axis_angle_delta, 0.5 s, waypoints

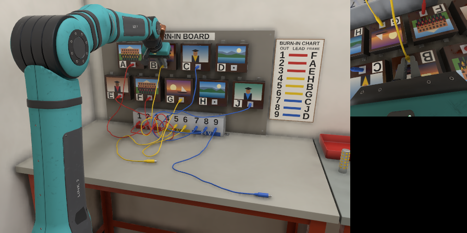R 817 134 1103, 73 10 -67, -14 99 0, 11. Camera -325 -465 1277, 86 41 -30, 43 -90 -1

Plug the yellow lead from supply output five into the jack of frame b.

position: -0.2 0.0 0.0; rotation: -0.73 0.54 0.41 0.3; gripper: 2.3
